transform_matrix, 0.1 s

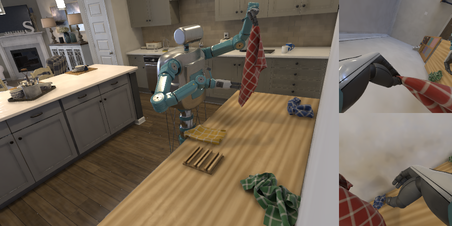R 485 -152 1167, 39 88 -26, 91 -41 0, 40, tips 15 20 124, 21 75 125, 4 74 126. L 520 62 1484, 46 -51 -73, 2 83 -56, 0, tips 14 -37 126, 17 -51 126, 3 -48 126. Base. Camera 928 -1404 1616, -56 71 -43, 81 58 -11
right matrix: 0.107 0.913 0.393 0.485 0.241 -0.407 0.881 -0.152 0.965 0.001 -0.264 1.167; gripper: 0.040; thumb: 0.015 0.020 0.124; index: 0.021 0.075 0.125; middle: 0.004 0.074 0.126
left matrix: -0.888 0.025 0.459 0.520 -0.240 0.827 -0.509 0.062 -0.392 -0.562 -0.729 1.484; gripper: 0.000; thumb: 0.014 -0.037 0.126; index: 0.017 -0.051 0.126; middle: 0.003 -0.048 0.126
base: 0.000 0.000 0.000

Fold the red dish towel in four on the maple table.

right matrix: 0.100 0.930 0.353 0.477 0.238 -0.367 0.899 -0.152 0.966 -0.006 -0.258 1.168; gripper: 0.039; middle: 0.004 0.074 0.125
left matrix: -0.911 0.125 0.393 0.506 -0.129 0.818 -0.561 0.061 -0.392 -0.562 -0.729 1.483; thumb: 0.017 -0.064 0.115; index: 0.020 -0.035 0.119; middle: 0.005 -0.040 0.121
